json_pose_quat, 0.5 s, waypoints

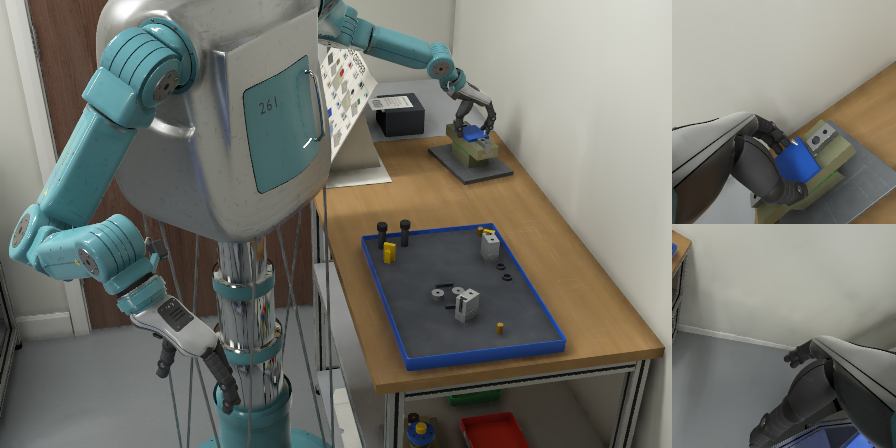R 287 -482 1093, 0 0 -100, 100 0 0, 96, tips 15 -12 123, 21 106 124, 4 106 125. L 182 741 946, -2 1 -100, -62 -78 0, 54, tips 15 -11 124, 24 -80 125, 6 -79 125. Base. Camera 910 -1150 1888, -44 73 -52, 86 51 -1
{"right": {"position": [0.287, -0.482, 1.093], "rotation": [0.000, -0.707, -0.707, 0.000], "gripper": 0.096, "thumb": [0.015, -0.012, 0.123], "index": [0.021, 0.106, 0.124], "middle": [0.004, 0.106, 0.125]}, "left": {"position": [0.182, 0.741, 0.946], "rotation": [0.003, -0.944, 0.329, 0.011], "gripper": 0.054, "thumb": [0.015, -0.011, 0.124], "index": [0.024, -0.080, 0.125], "middle": [0.006, -0.079, 0.125]}, "base": [0.000, 0.000, 0.000]}

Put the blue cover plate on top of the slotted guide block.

{"left": {"position": [0.182, 0.741, 0.945], "gripper": 0.066, "thumb": [0.015, -0.006, 0.124], "index": [0.024, -0.087, 0.125], "middle": [0.006, -0.086, 0.125]}}
